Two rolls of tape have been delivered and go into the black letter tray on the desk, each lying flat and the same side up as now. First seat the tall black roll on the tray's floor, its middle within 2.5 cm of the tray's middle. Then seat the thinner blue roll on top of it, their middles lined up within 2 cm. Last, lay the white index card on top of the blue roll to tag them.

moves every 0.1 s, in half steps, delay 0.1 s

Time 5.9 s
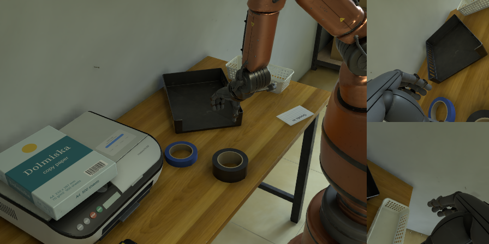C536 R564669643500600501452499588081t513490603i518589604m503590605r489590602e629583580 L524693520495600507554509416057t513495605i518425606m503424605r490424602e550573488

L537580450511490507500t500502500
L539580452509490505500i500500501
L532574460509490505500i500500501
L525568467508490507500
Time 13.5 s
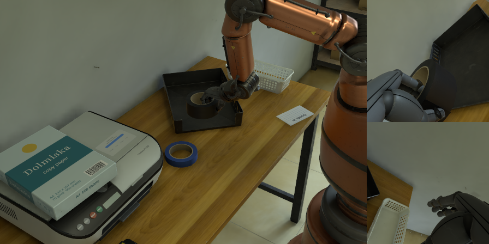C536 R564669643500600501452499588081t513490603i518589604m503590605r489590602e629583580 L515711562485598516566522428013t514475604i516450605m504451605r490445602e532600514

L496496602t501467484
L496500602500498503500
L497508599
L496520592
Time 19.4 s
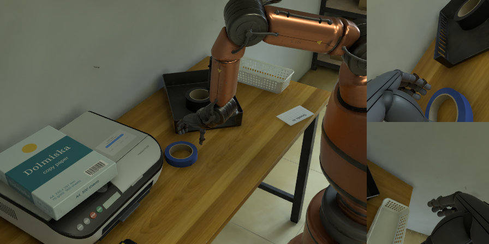C536 R564669643500600501452499588081t513490603i518589604m503590605r489590602e629583580 L496721530491599510570513430061t513497604i517424605m504424606r490424602e529607490

L498534484
L500520497
hold
L500500500
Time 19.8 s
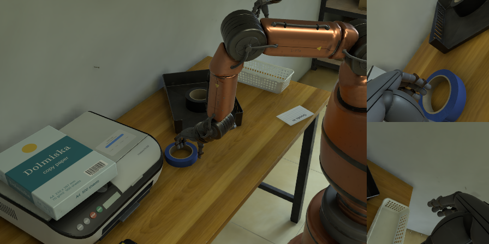C536 R564669643500600501452499588081t513490603i518589604m503590605r489590602e629583580 L495729525492599509570512430061t513497604i517424605m504424606r490424602e528613487

hold
L500500500t500496500i500503500m500503500r500503500
L501514502t500494500i500505500m500505500r500504500
L501530504498502501500r500504500
L500538503t500495500i500505500m500505500r500504500
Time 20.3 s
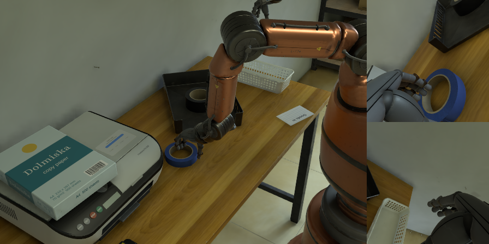C536 R564669643500600501452499588081t513490603i518589604m503590605r489590602e629583580 L495730525492599509570512430055t513494604i517427605m504427606r490426602e528615487

L501540502t500495500i500505500m500505500r500505500
L502526499t500495500i500505500m500505500r500505500
Li500505500m500505500r500505500
L500500500t499496500i500505500m500506500r500505500
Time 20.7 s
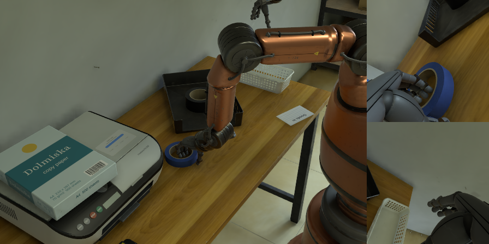C536 R564669643500600501452499588081t513490603i518589604m503590605r489590602e629583580 L495738525491599508570512429043t513489604i517433605m504433606r490432602e527622488

Lt499496500i500505500m500506500r500505500
Lt500496500i500505500m500506500r500505500
Lt500496500i500505500m500506500r500506500
Lt500496500i500505500m500506500r500506500
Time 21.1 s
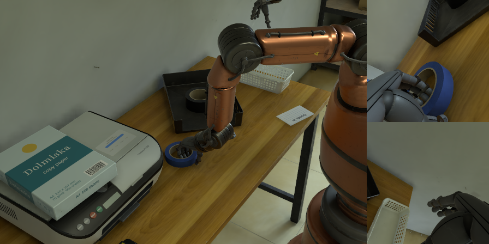C536 R564669643500600501452499588081t513490603i518589604m503590605r489590602e629583580 L495738525491599508570512429033t512484604i517439605m504440606r490438602e527622488

Lt500496500i500505500m500506500r500506500
Lt500496500i500505500m500506500r500506500
Lt500496500i500505500m500506500r500506500
Lt500496500i500506500m500506500r500506500
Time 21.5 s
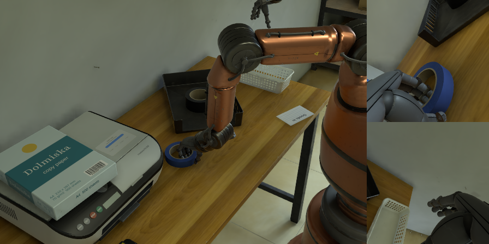C536 R564669643500600501452499588081t513490603i518589604m503590605r489590602e629583580 L495738525491599508570512429021t513480604i517445605m504447606r490445603e527622488

Lt500495500i500506500m500506500
Lt500501500i500506500m500506500r500500499
Lt500498500i500502500r500501499
Lt501486496i500506497m500503498r500503499
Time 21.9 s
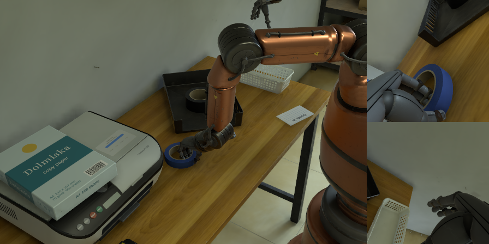C536 R564669643500600501452499588081t513490603i518589604m503590605r489590602e629583580 L495738525491599508570512429014t513478605i517451606m504453606r490449603e527622488

Lt502472490i500512494m500505496r500503499
Lt504463482i499519491m500509494r500504498
Li499519491r501505498
Li498521490m501511494
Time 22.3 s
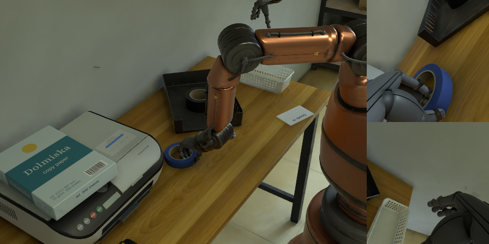C536 R564669643500600501452499588081t513490603i518589604m503590605r489590602e629583580 L495738525491599508570512429010t514475604i518451605m503454605r489450602e527622488

hold
Lr500504499
L500488500
L500472500
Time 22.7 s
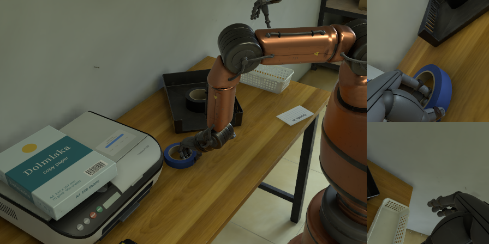C536 R564669643500600501452499588081t513490603i518589604m503590605r489590602e629583580 L495738525491599508570512429009t515475604i518451605m504454605r490450602e527622488

L501450504
L503430513t501467483r500505498
L505416526
L508412539
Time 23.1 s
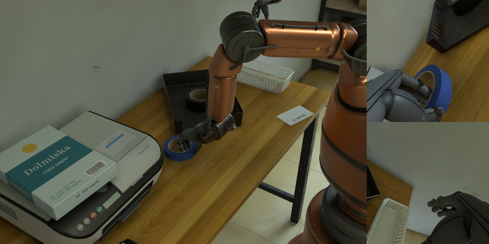C536 R564669643500600501452499588081t513490603i518589604m503590605r489590602e629583580 L495728526491599508570512429009t515474604i518451606m504454605r489450602e528613489

L514430563
L520458584500502500500
L523480597t500467483r501505498
L523494601
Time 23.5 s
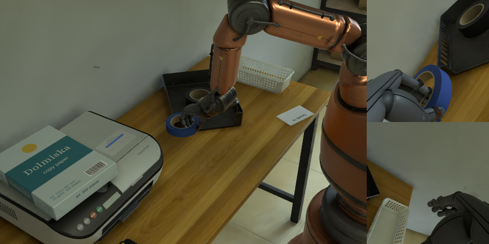C536 R564669643500600501452499588081t513490603i518589604m503590605r489590602e629583580 L498714539491599509569512429009t515474604i518451606m504454605r489451602e531599497

L525498603500502500500
L525500603
L525498603
L525498603
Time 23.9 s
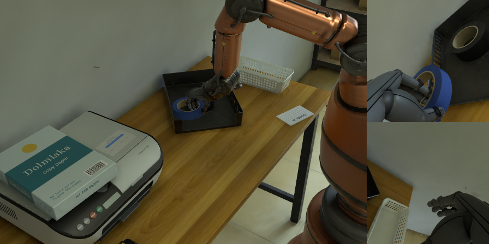C536 R564669643500600501452499588081t513490603i518589604m503590605r489590602e628583580 L503713562492599509569512428010t515474604i518451606m504454605r490451602e532599514

L523500601500502500500
L523500601t499467484i498522489
L525498600
L525500600
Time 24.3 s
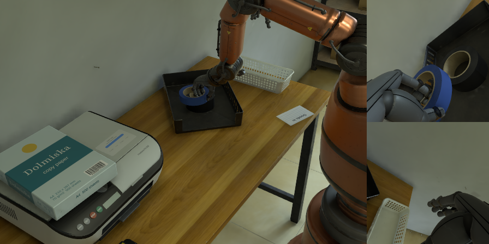C536 R564669643500600501452499588081t513490603i518589604m503590605r489590602e629583580 L509713584492599509568512428010t515475604i518451606m504454605r490450602e537601531

L520516584498502501500
L515536562
L509542534
L503536510
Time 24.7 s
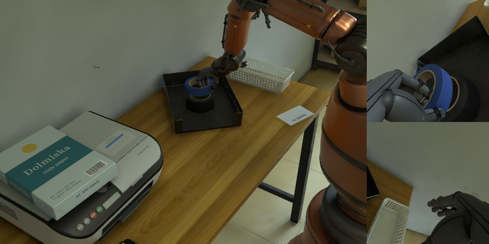C536 R564669643500600501452499588081t513490603i518589604m503590605r489590602e629583580 L513717602492599508567511427010t514475604i519451605m504454605r490450602e543607546

L500520500
hold
hold
hold
